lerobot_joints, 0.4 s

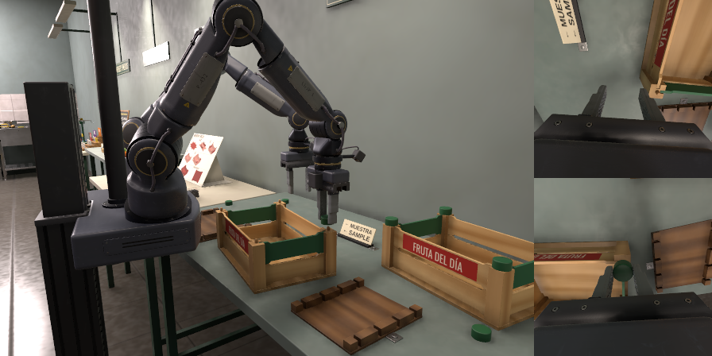R joints 17 29 4 104 -31 46 4, 442 -316 153, 0 0 -100, 8 -100 0, 31. L joints -42 59 -25 78 5 55 116, 508 -31 157, 0 0 -100, -100 -3 0, 52. Torso joints 582. Base. Camera -14 -1089 433, 36 91 -20, 93 -37 -3
{"right_j1.pos": 16.5, "right_j2.pos": 29.2, "right_j3.pos": 4.0, "right_j4.pos": 104.4, "right_j5.pos": -30.9, "right_j6.pos": 46.1, "right_j7.pos": 4.0, "right_grip.pos": 28, "left_j1.pos": -42.5, "left_j2.pos": 59.4, "left_j3.pos": -25.1, "left_j4.pos": 78.2, "left_j5.pos": 5.0, "left_j6.pos": 54.5, "left_j7.pos": 116.0, "left_grip.pos": 47, "t1.pos": 582.1, "forward.pos": 0.0, "left.pos": 0.0, "turn_left.pos": 0.0}

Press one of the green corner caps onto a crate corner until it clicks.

{"right_j1.pos": 16.4, "right_j2.pos": 29.6, "right_j3.pos": 4.0, "right_j4.pos": 104.0, "right_j5.pos": -30.9, "right_j6.pos": 46.1, "right_j7.pos": 4.0, "right_grip.pos": 0, "left_j1.pos": -30.7, "left_j2.pos": 54.4, "left_j3.pos": -27.0, "left_j4.pos": 79.9, "left_j5.pos": 3.1, "left_j6.pos": 53.8, "left_j7.pos": 104.2, "left_grip.pos": 47, "t1.pos": 582.1, "forward.pos": 0.0, "left.pos": 0.0, "turn_left.pos": 0.0}
